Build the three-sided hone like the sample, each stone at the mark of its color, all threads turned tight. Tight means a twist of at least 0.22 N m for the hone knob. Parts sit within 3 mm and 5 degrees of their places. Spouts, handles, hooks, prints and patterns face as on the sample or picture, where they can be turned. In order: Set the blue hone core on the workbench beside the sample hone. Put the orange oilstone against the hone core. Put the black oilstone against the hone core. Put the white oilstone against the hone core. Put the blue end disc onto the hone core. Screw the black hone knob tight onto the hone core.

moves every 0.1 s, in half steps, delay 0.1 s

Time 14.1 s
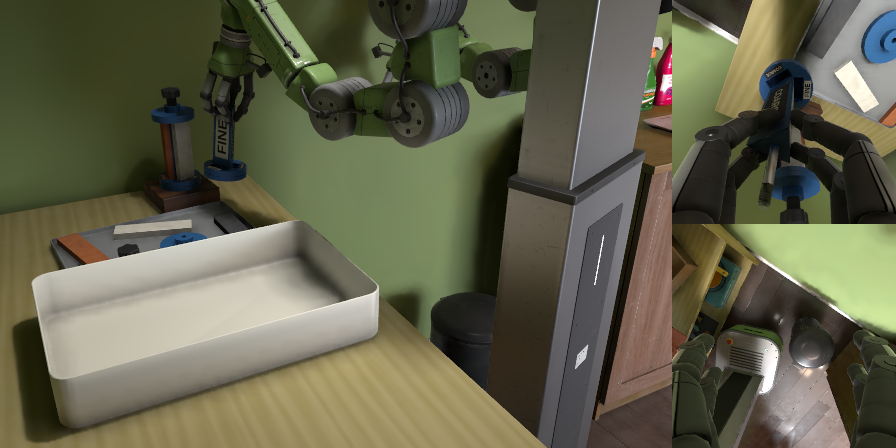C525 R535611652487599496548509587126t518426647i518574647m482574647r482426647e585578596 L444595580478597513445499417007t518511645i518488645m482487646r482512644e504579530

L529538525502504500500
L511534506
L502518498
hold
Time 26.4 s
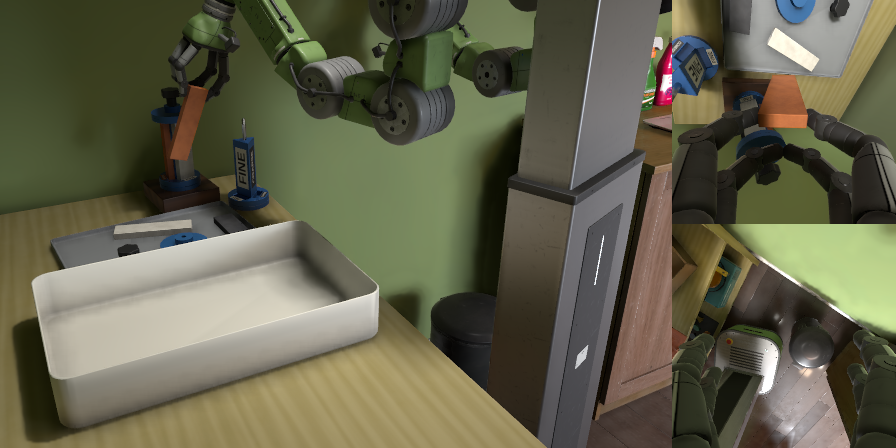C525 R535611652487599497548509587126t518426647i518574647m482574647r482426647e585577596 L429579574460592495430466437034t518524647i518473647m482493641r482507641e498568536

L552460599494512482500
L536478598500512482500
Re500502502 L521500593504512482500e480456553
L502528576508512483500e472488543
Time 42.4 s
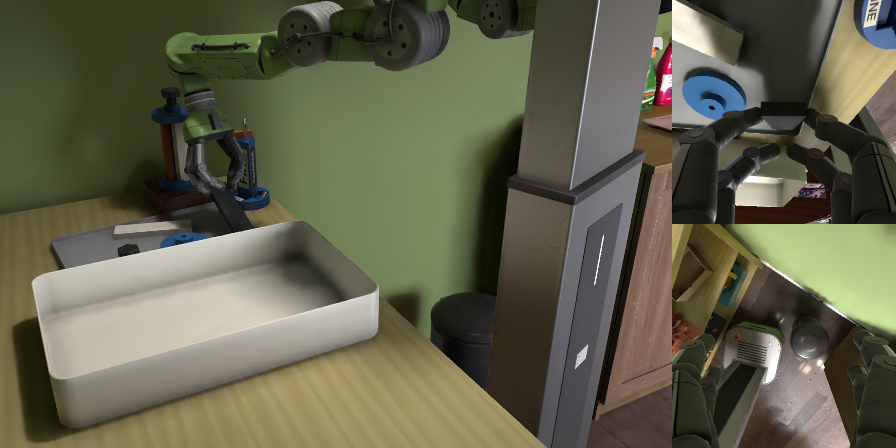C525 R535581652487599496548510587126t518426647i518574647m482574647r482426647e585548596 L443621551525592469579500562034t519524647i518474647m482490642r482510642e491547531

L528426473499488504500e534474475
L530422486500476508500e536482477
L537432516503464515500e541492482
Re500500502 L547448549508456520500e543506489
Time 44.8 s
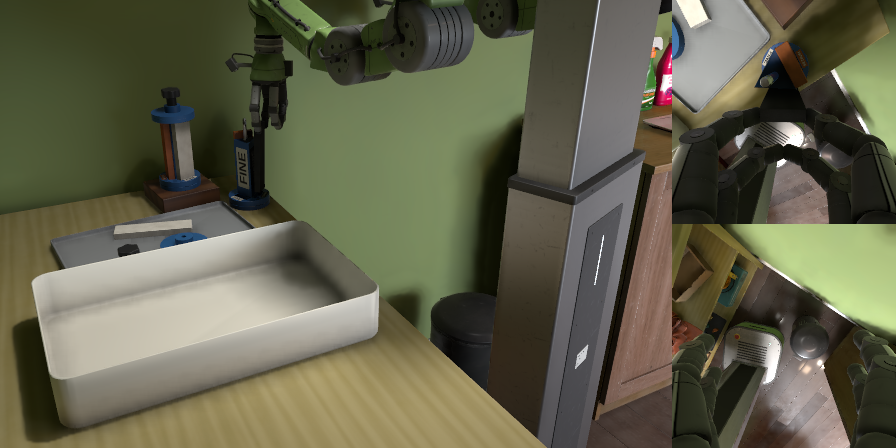C525 R535582652487599496548510587126t518426647i518574647m482574647r482426647e585548596 L463604590498600491516509598033t519523647i518474647m482495641r482505641e510556534

L498510502499500506500
L501508504
L501506506
L500506500504500501500
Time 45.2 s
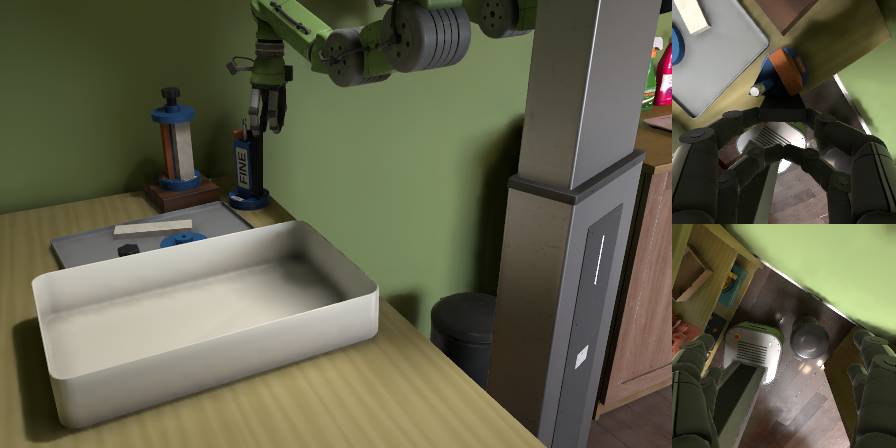C525 R535581652487599496548509587126t518426647i518574647m482574647r482426647e585547596 L462606591495599490515511598033t519523647i518474647m482495641r482505641e509557535

L498506489508500500500
L496506479513500499500
L497504477515500499500
L498504479513500499500
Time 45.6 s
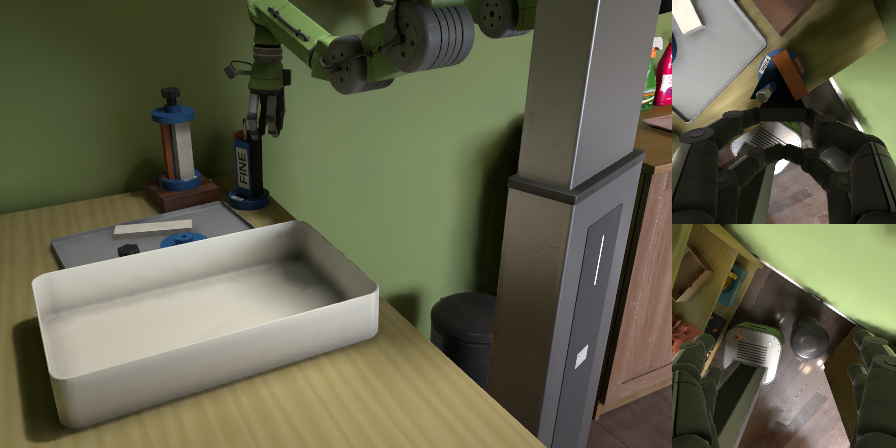C525 R535582652487599496548510587126t518426647i518574647m482574647r482426647e585547596 L461608589495600496515505599033t519523647i518474647m482495641r482505641e510560532

L498504483511500498500e506502481
Le502496490
hold
hold
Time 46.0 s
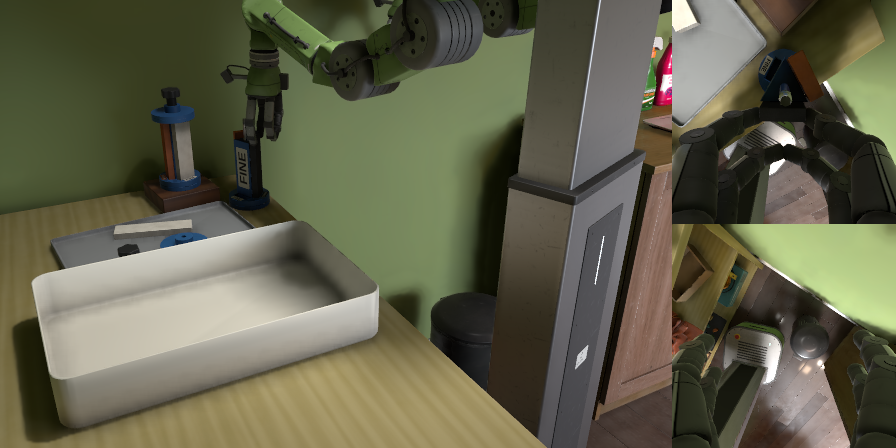C525 R535581652487599496548510587126t518426647i518574647m482574647r482426647e585547596 L461609587496600502516499599033t519523647i518474647m482495641r482505641e512561528

hold
Lt500480492i501530489m500512494r500488494
Lt500493498i500511498m500504498r500496498
Lt500501500i500499500m500499500r500501500
Lt500501500i500499500m500499500r500501500
Lt500502500i500499500m500498500r500502500
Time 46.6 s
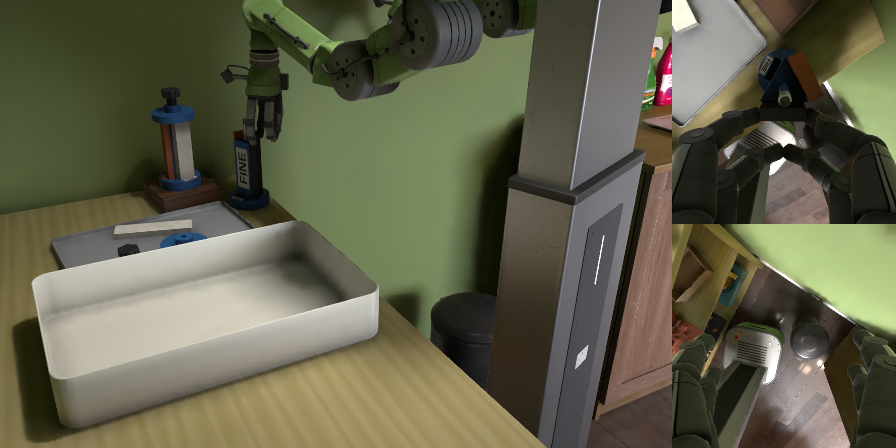C525 R535581652487599496548510587126t518426647i518574647m482574647r482426647e585547596 L461609587496600502516499599037t519525647i518472647m482493641r482507641e512561528

Lt500502500i500499500m500498500r500502500
Lt500505499i500495499m500492501r500508501
Lt500508499i500492499m500482503r500518503
Lt500506499i500495499m500481504r500519504
Lt500502500i500499500m500484504r500516504
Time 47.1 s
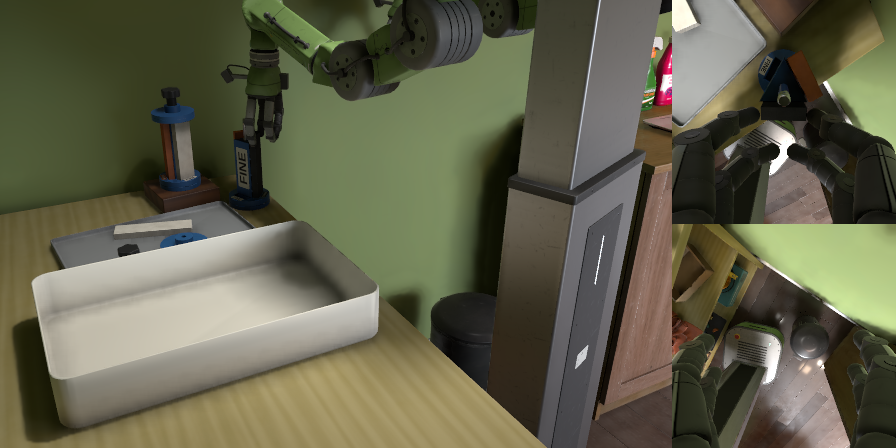C525 R535582652487599496548510587126t518426647i518574647m482574647r482426647e585547596 L461609587496600502516499599046t519530647i518468647m482486643r482514643e512561528

Lt500499500i500503500r500509502
Lm500495501r500505501
hold
hold
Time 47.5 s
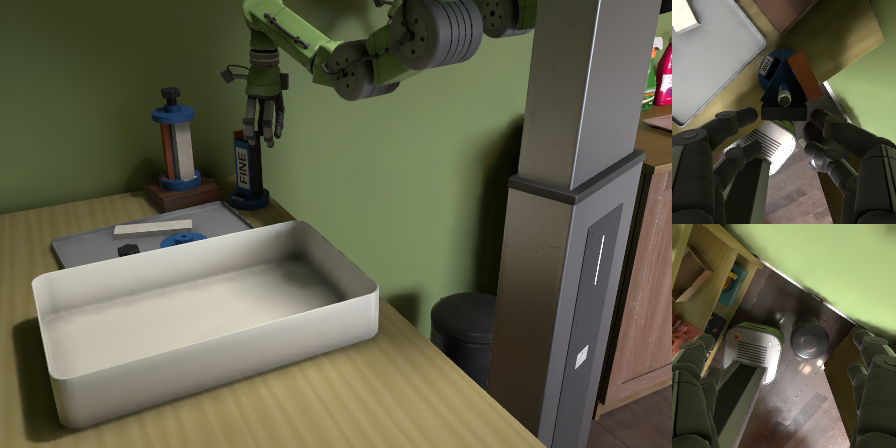C525 R535582652487599496548510587126t518426647i518574647m482574647r482426647e585547596 L461609587496600502516499599048t519532646i518468647m482470646r482530646e512561528

R493504492505490503500t500505500i500495500m500495500r500505500 L505482497498500500500t500499500i500502500m500503500r500498500
R485512486511476506500 L509462498t500495499i500508498m500509498r500492498
R474522478519460508500 L511438496t500499500i500503500m500502500r500498500
R463530472526446512500t500503500i500496500m500496500r500504500 L511424494502494500500i500499500m500498500r500502500
R456536468532436513500t500503500 L501428486505476503500i500497501m500495501r500505501
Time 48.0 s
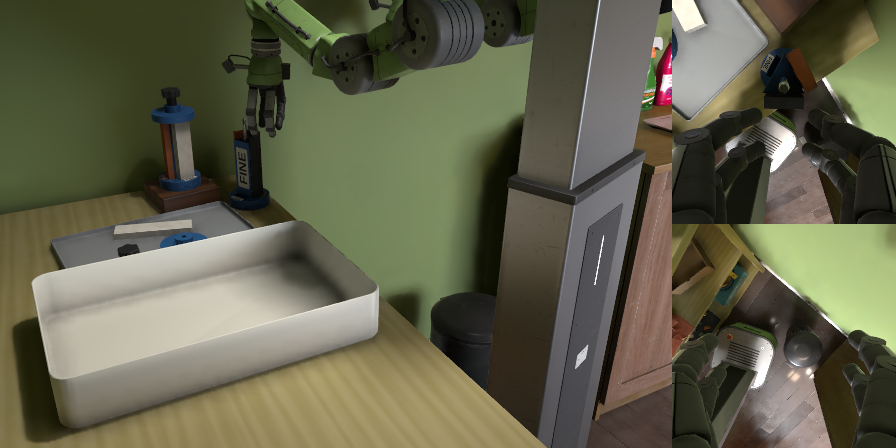C525 R532584650483599501533504594121t518431647i518569647m482569647r482431647e586553593 L462602587496600501516500599040t519529646i518473646m482475645r482526645e512558528

R452538467534434512500t500502501i500495501m500495501r500505501 L487448475509454506500
R452538467537432508500t500513503i500480503m500480503r500520503 L472476467513436507500
R452540465540432507500t500501500i500498500m500498500r500502500 L463500463517426508500
R453540461540434507500t500509501i500486502m500486502r500514502 L461512465519424508500
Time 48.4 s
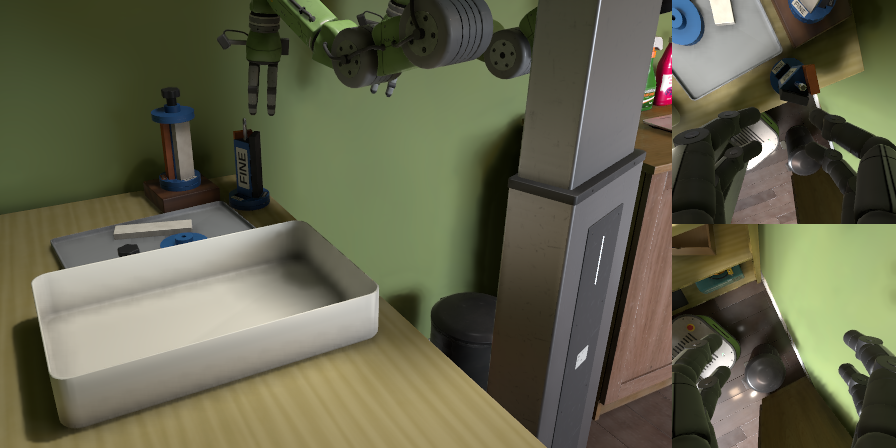C525 R521592644472595515487481597110t518436648i518562648m482562648r482438648e589567587 L460590582491599506486493599045t519531646i518470647m482470646r482530646e513556525

R456540460539434508500t500494498i500510498m500510498r500490498 L463516465517424506500
R458540456541434509500 L464518466518422504500
R459540454541434509500 L464520468518422502500
R460540450543434509500i500505498m500505498r500495498 L466524470518422502500
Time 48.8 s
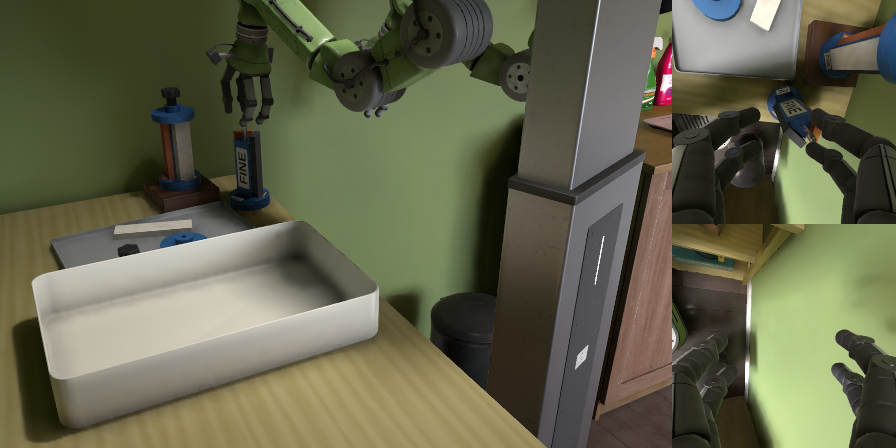C525 R511601636457587525447454571107t518437648i518560648m482560648r482440648e596576579 L451594575482598511436480574045t519531646i518470647m482470646r482531646e514565521

R460540450545436510500i500502499m500502499 L466526470518422500500
R460542448547438510500 L468528470518422500500
R460540448546440512500 L468532470516422499500
R458538448548440513500 L469534473516422499500
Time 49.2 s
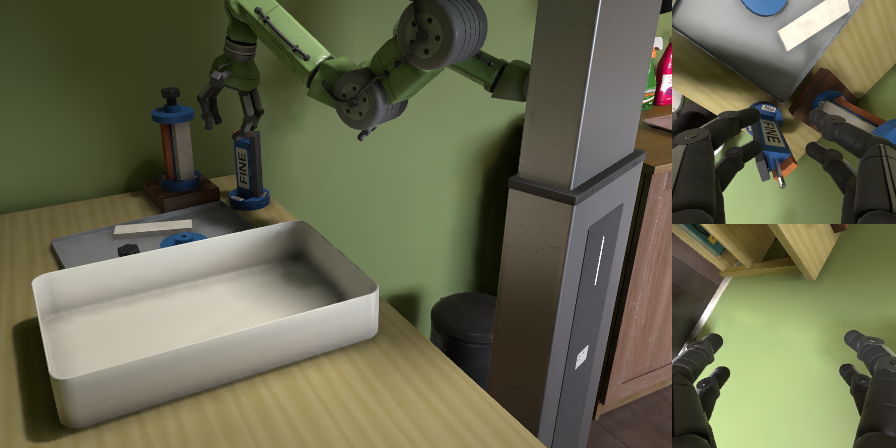C525 R502609626440575528428434522114t518434647i518565647m482565647r482435647e606579574 L443599569475596512407473525045t519531646i518470647m482470646r482531646e514571518

R454538449548440513500 L469536473516422499500
R450536448548438514500 L471538475516422499500
R448534448546438516500 L471538475516422501500
R447530450546440516500 L473540476516422501500
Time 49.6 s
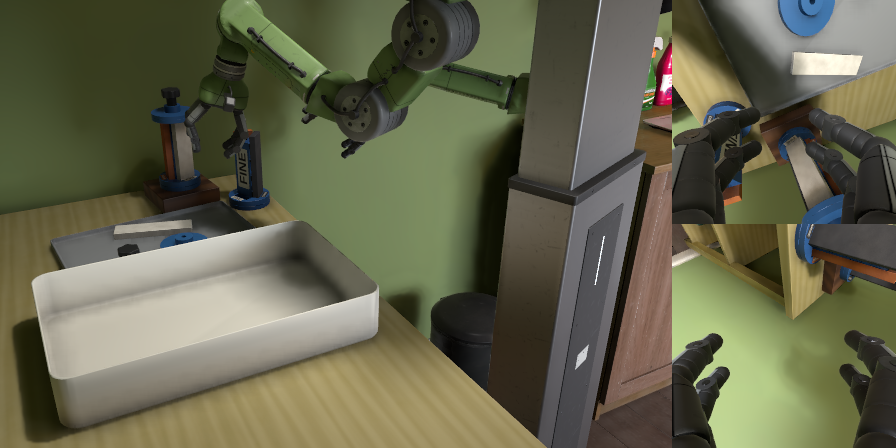C525 R491616615423560521437430467115t518434647i518565647m482565647r482435646e612581573 L436607563470595508409474468045t519531646i518470647m482470646r482531646e514575517

R449528450548442516500 L473540476518422502500
R452526455550442517500 L473542476518422504500
R456522460552444515500 L473542476517422506500
R459518464554446516500 L473542476519422508500
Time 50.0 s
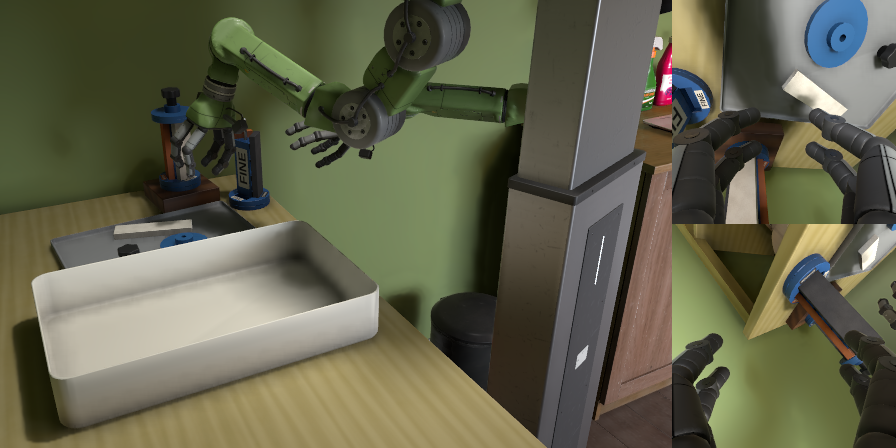C525 R480622604411545504468445423115t518434647i518565647m482565647r482435646e608583575 L430616558466594501442480421045t519531646i518470647m482470646r482531646e513578517

R461518465553448518500 L473540476521424509500
R464516468551452519500 L474538476521428509500
R468514470549456521500 L476534478519432508500
R476510478539466517500 L483528484515448507500
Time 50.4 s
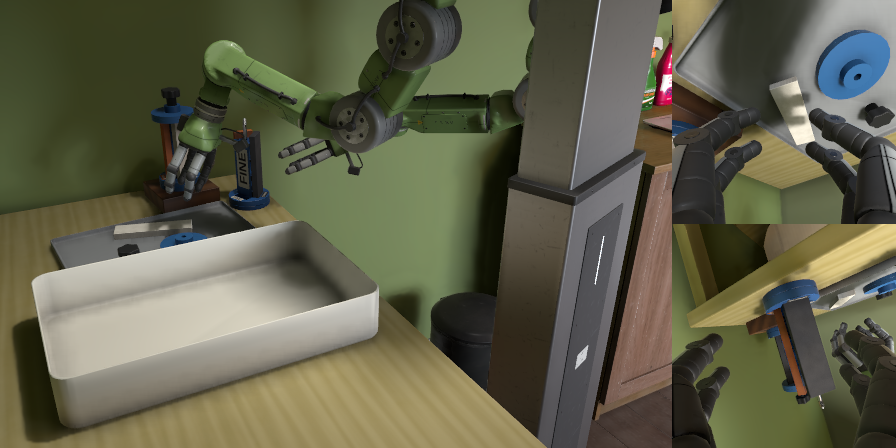C525 R471626596408536486506478403115t518434647i518565647m482565647r482435646e599585578 L423625553462592495493492401045t519531646i518470647m482470646r482531646e512580517

R486506487526478512500 L490518490511466506500
R495502493513490507500 L497508493505482505500
hold
hold
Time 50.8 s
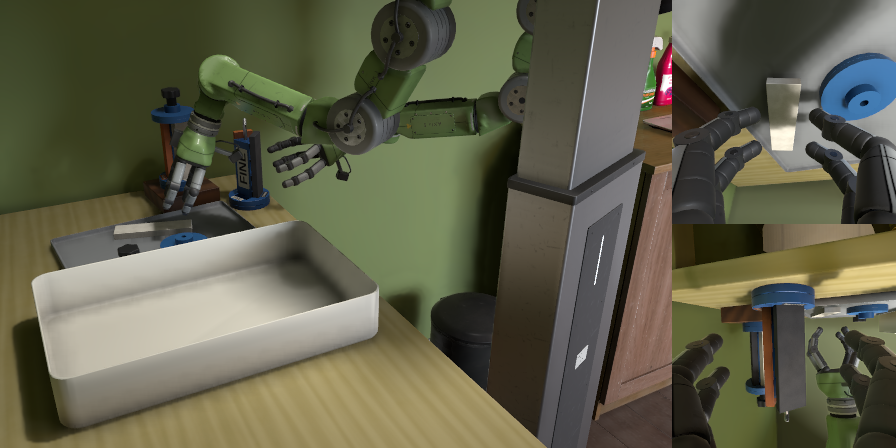C525 R467628593408531477524500403115t518434647i518565647m482565647r482435646e594586580 L420630550461591491522500402045t519531646i518470647m482470646r482531646e511580517

hold
hold
hold
L502498502
hold
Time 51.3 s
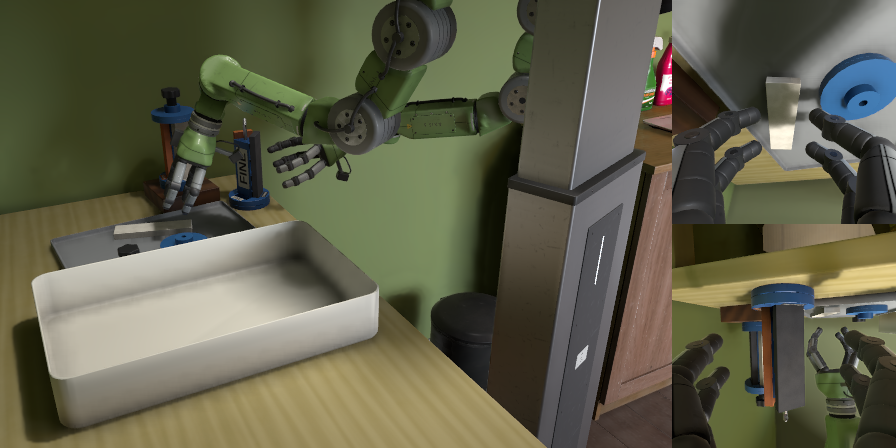C525 R467628593408531477524500403115t518434647i518565647m482565647r482435646e594586580 L420630550460591491522500402045t519531646i518470647m482470646r482531646e511580517

hold
hold
L498516500
L496534499
L494542499502500498500
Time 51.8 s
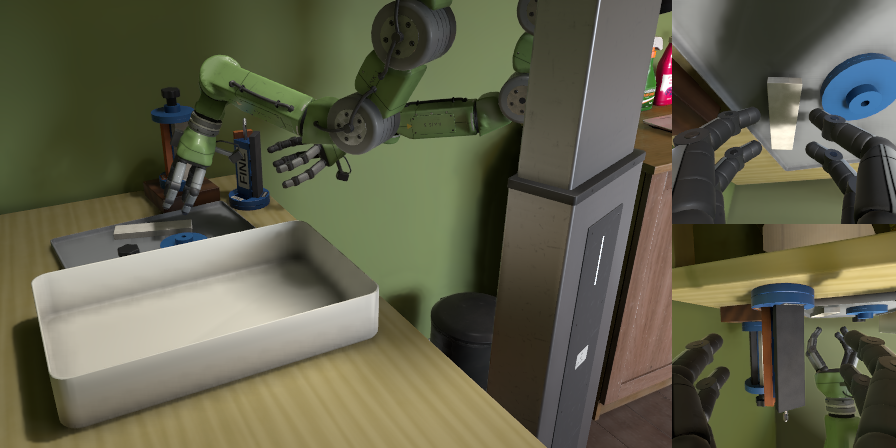C525 R467627593408531477524500403115t518434647i518565647m482565647r482435646e594586580 L420631551460591491522500402045t519531646i518470647m482470646r482531646e511580517

L496540499
L498532502500498500500
L502526502500496502500
L502514502500496502500
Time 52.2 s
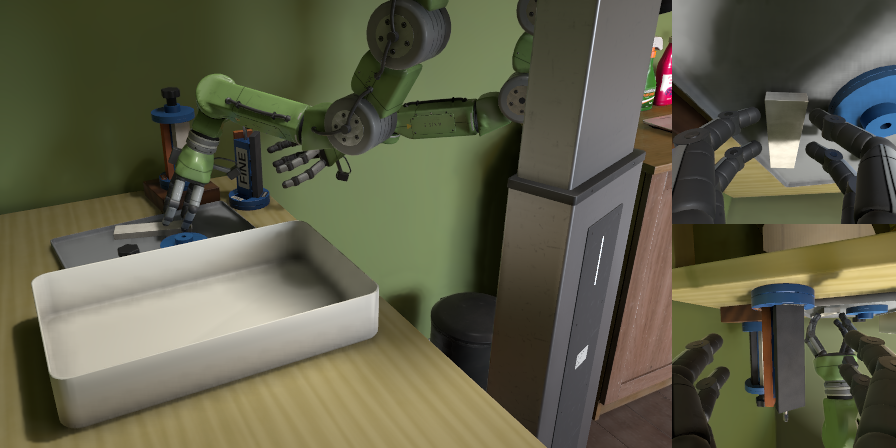C525 R467628593408531477524500403115t518434647i518565647m482565647r482435646e594586580 L419639551461592491523500403045t519531646i518470647m482470646r482531646e510581518

hold
hold
Lt500498500i500502500m500502500r500498500
Lt500496500i500504500m500505500r500496500
hold
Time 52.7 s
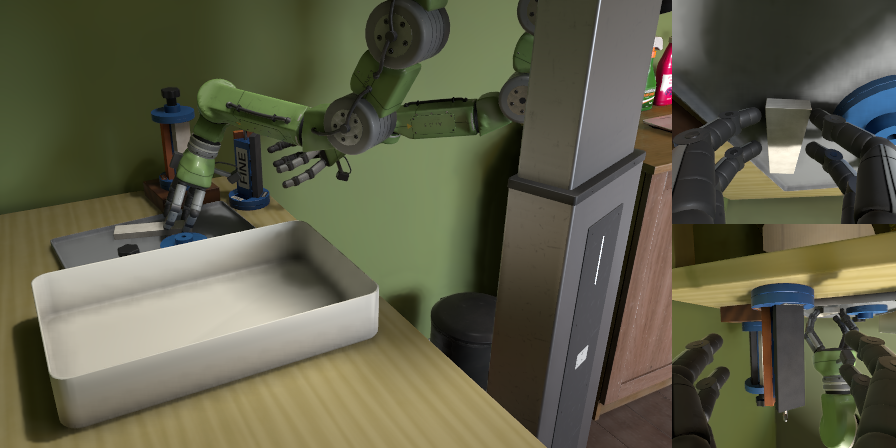C525 R467627593408531477524500403115t518434647i518565647m482565647r482435646e594586580 L419641551461591490524500403044t519531646i518471646m482470646r482530646e510581518

Lt500496500i500504500m500504500r500496500
Lt500496500i500504500m500504500r500496500
Lt499500500m500504500r500496500
Lt500499500i500501500m500501500r500499500
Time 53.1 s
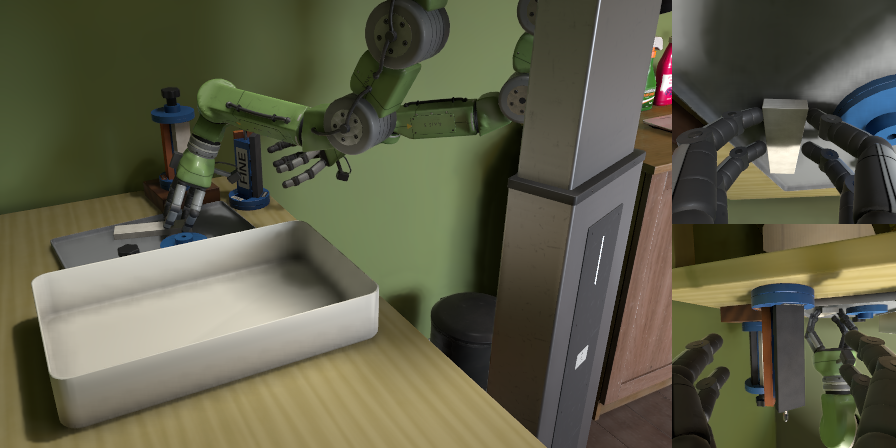C525 R467627593408531477524500403115t518434647i518565647m482565647r482435646e594586580 L419641551461591490524500403038t519527647i518473646m482475646r482526646e510581518

Lt500495498i500508498m500506498r500494498
Lt500489497i500514496m500513496r500488496
Lt500486496i500518494m500516494r500484494
Li500518495m500512496r500488496
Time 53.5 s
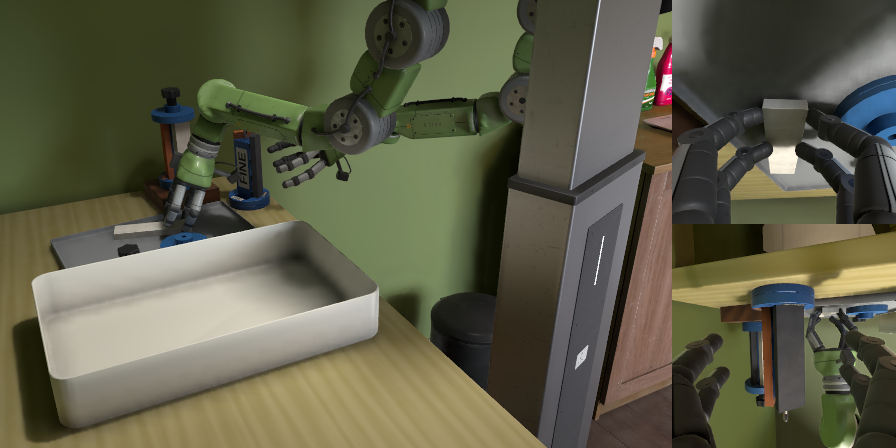C525 R467627593408531477524500403115t518434647i518565647m482565647r482435646e594586580 L419641551461591490524500403035t518526646i518474646m482484644r482517644e510581518

Lt500486497i500520495m500508498r500492498
Lm500503500
Lt500487496
Lt500487496i500519494r500500501
L502498498t500488496i500518494m500499500
L500486498t500487496i500519494m500501500r500499500
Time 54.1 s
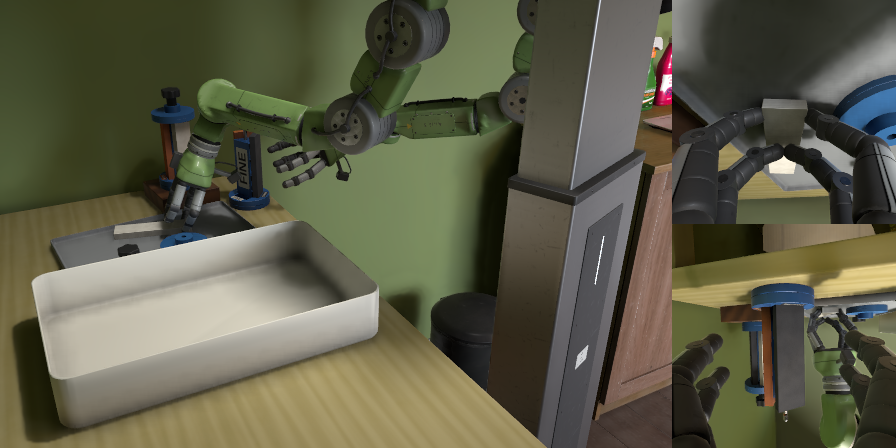C525 R467627593408531477524500403115t518434647i518565647m482565647r482435646e594586580 L419641551461591490524500403034t518525647i518475646m482493642r482508642e510581518

L498472500t500489496i500517495m500499500r500501500
L496456499t500493498i500511497m500494502r500506502
L494450499500500500500t500494499i500510498m500492503r500508503
L495450497t500492498i500511497m500495502r500505502
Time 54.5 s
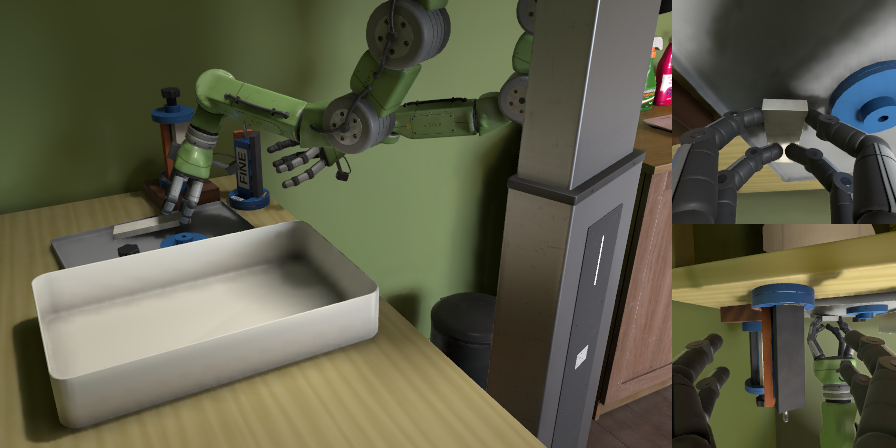C525 R467628593408531477524500403115t518434647i518565647m482565647r482435646e594586580 L418635551461591490524500403035t518526647i518475646m482490643r482511643e510580518

L490450498t500490497i500513496m500499500r500500499
L487444495t500489496i499515495m500504498r500496498
L478436495t500488496i499517495m500506498r500495498
L471434494t500487496i499519494m500506498r500494498
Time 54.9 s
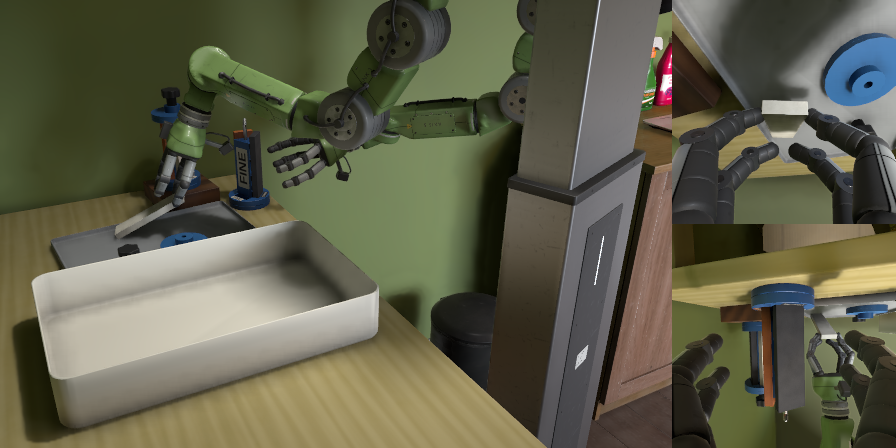C525 R467627593408531477524500403115t518434647i518565647m482565647r482435646e594586580 L415624550461592490524500403035t519525646i518475646m482489643r482512643e507579519

L467432493t500486496i499520494m500505498
L478424497502500500500
L498418508504498501500
L520418523511492496500
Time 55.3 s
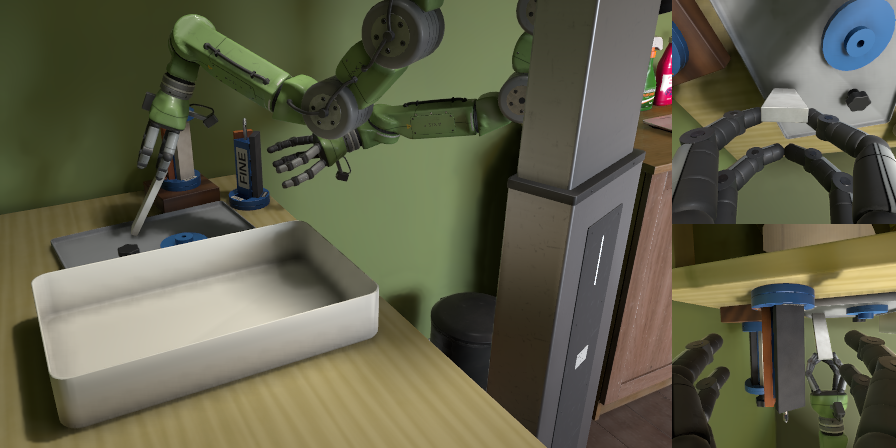C525 R467628593408531477524500403115t518434647i518565647m482565647r482435646e594586580 L410610549461592491524501403034t519525647i518475647m482493641r482508642e501575521

L537426537522482493500
L549450547534470483500
L558476555540458474500
L560494556532450468500
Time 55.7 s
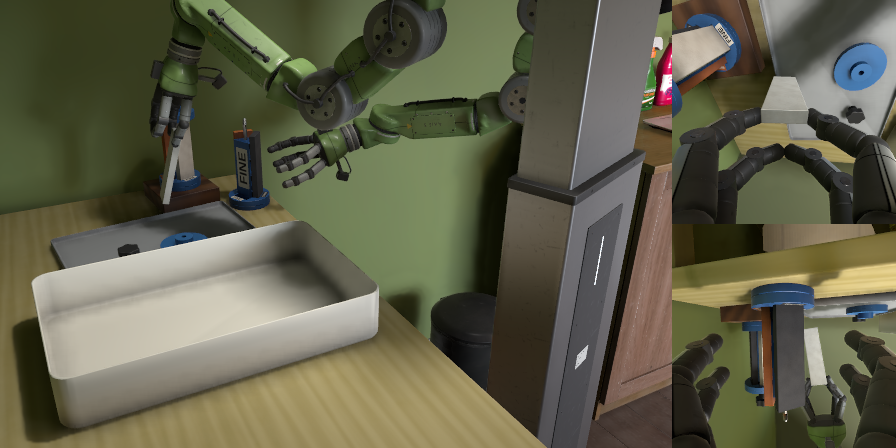C525 R467627593408531477524500403115t518434647i518565647m482565647r482435646e594586580 L418597558469595503540516410034t519525647i518475647m482493641r482508642e498572523

L560504554516446463500
L561514548500452463500
Re498500500 L563520540489462467500e491468531
L553516530491476477500e499472522
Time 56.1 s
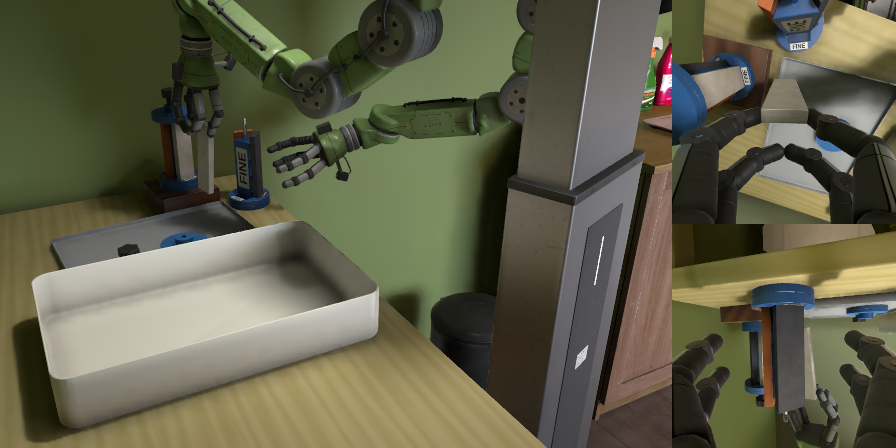C525 R467628593408531477524500403115t518434647i518565647m482565647r482435646e594586580 L430599569491600504572509431034t519525647i518475647m482493641r482508642e496568527

Re496496501 L539510519497488487500e504480509
L521504507499496494500
L510500500501498496500
hold
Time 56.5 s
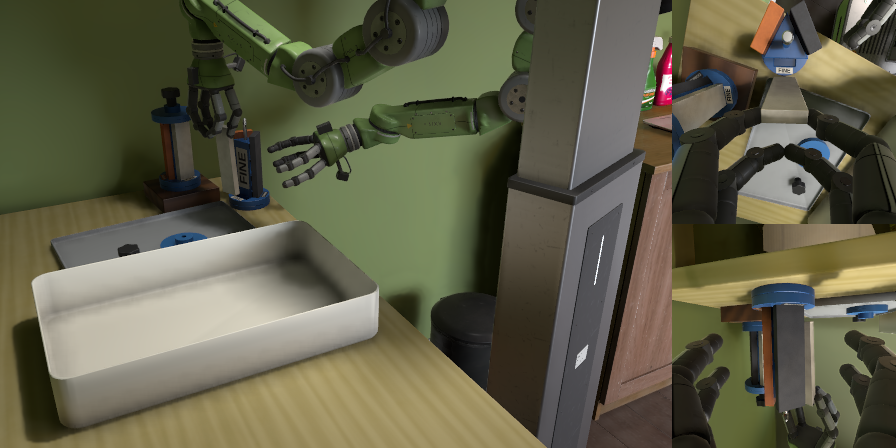C525 R467627593408531477524500403115t518434647i518565647m482565647r482435646e594585580 L437602572500600500578500438034t519525647i518475647m482493641r482508642e497564530

hold
L511502504503502505500t500484495i499524491m500505498r500495498
L524504511505500507500t500477491i499534485m500514493r500486493
L534504513506500510500t500476490i499535484m500515492r500485492e533520491
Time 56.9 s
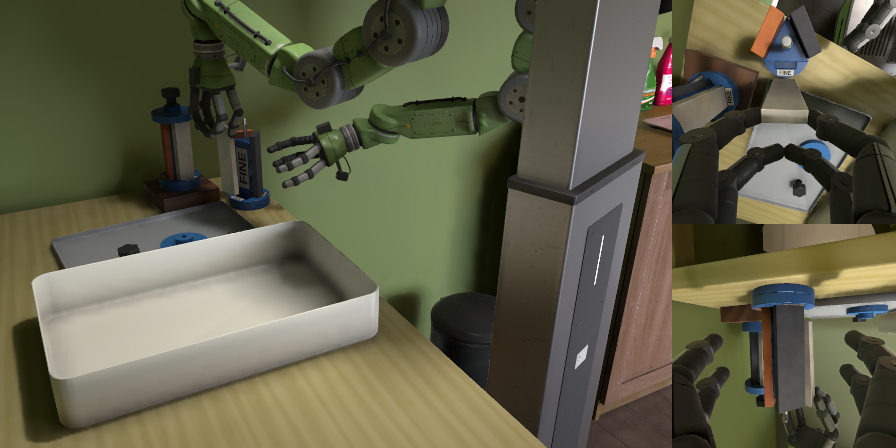C525 R467628593408531477524500403115t518434647i518565647m482565647r482435646e594585580 L438602573499600501578502438034t519525647i518475647m482494641r482507641e497565530

L535504516508500512500t500473489i499537483m500516491r500483491e535520489
L530508513508500510500i499537483e532520486
L525512509507500506500
L515514505506500501500
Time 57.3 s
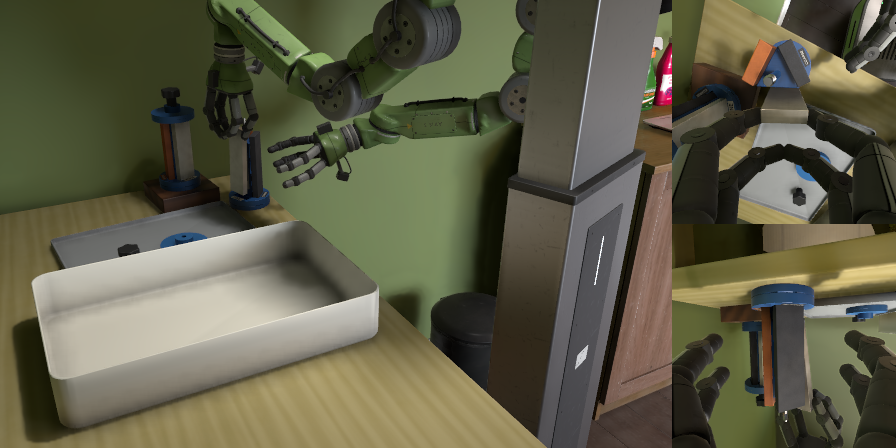C525 R467627593408531477524500403115t518434647i518565647m482565647r482435646e594585580 L444604576492599506578511438033t519524646i518475646m482495641r482506641e504569527

L508512502506500499500
L507510497
L508506493
L504504499498500498500
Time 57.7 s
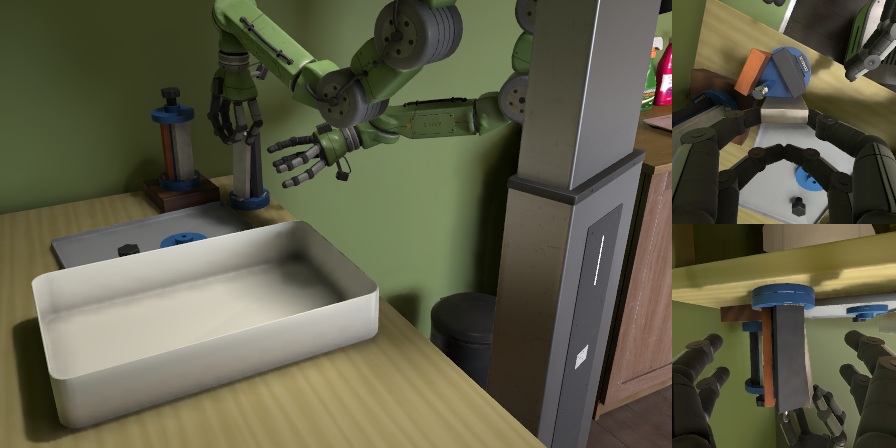C525 R467628593408531477524500403115t518434647i518565647m482565647r482435646e594585580 L446607577491599509578512439033t519524646i518475646m482495641r482506641e507572525

L497504505495500495500
L489506512494502490500
L485506513492500490500
L487504512492500490500
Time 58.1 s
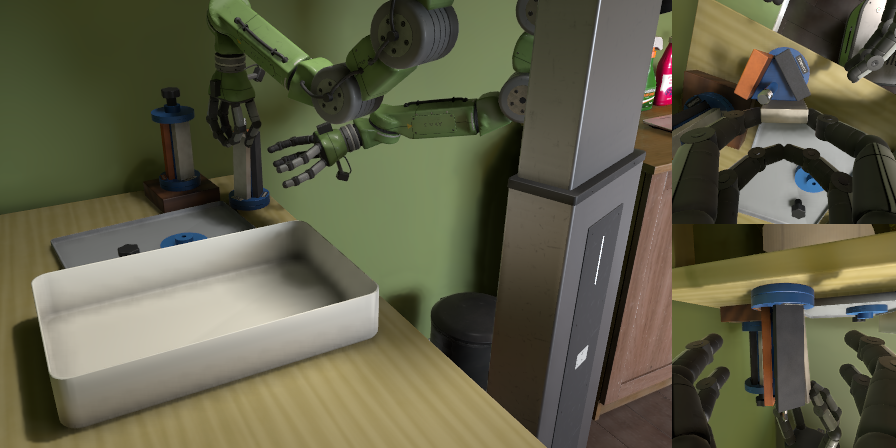C525 R467627593408531477524500403115t518434647i518565647m482565647r482435646e594585580 L445608578496600506578506438033t519524646i518475646m482495641r482506641e504571527

L494502509493500492500
L497498503
hold
hold
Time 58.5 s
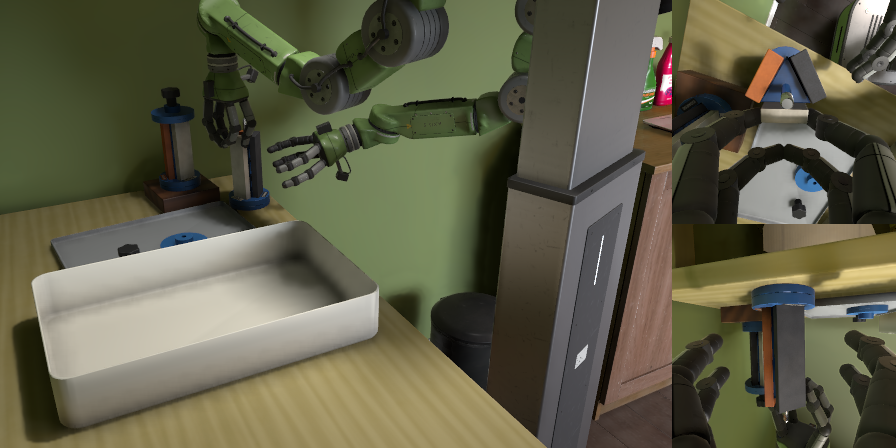C525 R467628593408531477524500403115t518434647i518565647m482565647r482435646e594585580 L443609580501600501578500438033t519524646i518475646m482495641r482506641e500568531

hold
L502500500t500480493i499529489m500512494r500488494
Lt500493498i500510497m500504498r500496498
Lt500501500i500499500m500499500r500501500
